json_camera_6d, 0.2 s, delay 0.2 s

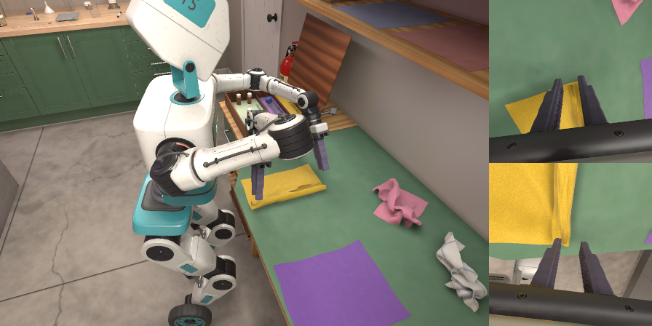R 44 107 1017, -1 94 34, 28 33 -90, 30. L 302 14 1126, 26 95 15, 20 9 -98, 25. Base. Camera 812, -1 -75 -66
{"right": {"position": [0.044, 0.107, 1.017], "rotation": [0.961, -0.088, 0.261, 0.275, 0.327, -0.904], "gripper": 0.030}, "left": {"position": [0.302, 0.014, 1.126], "rotation": [0.944, -0.287, 0.166, 0.200, 0.095, -0.975], "gripper": 0.025}, "base": [0.000, 0.000, 0.000]}

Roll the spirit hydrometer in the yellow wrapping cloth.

{"right": {"position": [0.072, 0.107, 0.992], "rotation": [0.979, -0.011, 0.205, 0.177, 0.550, -0.816], "gripper": 0.042}, "left": {"position": [0.285, -0.021, 1.123], "rotation": [0.945, -0.276, 0.175, 0.212, 0.109, -0.971], "gripper": 0.034}, "base": [0.000, 0.000, 0.000]}
